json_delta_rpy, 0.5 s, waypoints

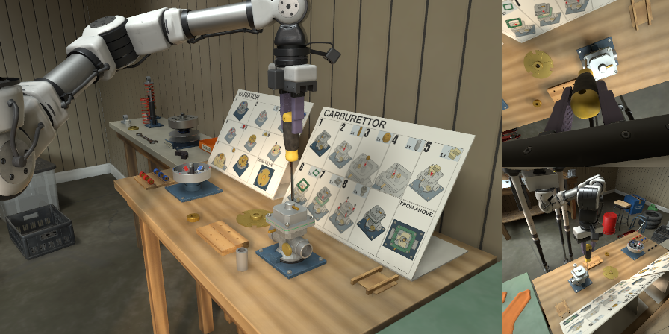R 767 40 282, 1 1 -100, -3 -100 -1, 31. Base. Camera 341 -644 462, 41 85 -32, 90 -44 -3

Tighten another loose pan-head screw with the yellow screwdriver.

{"arm": {"position": {"x": -1.3, "y": -0.8, "z": 0.0}, "rotation": {"roll": -0.8, "pitch": 0.2, "yaw": 63.7}, "grip": 0.20}}
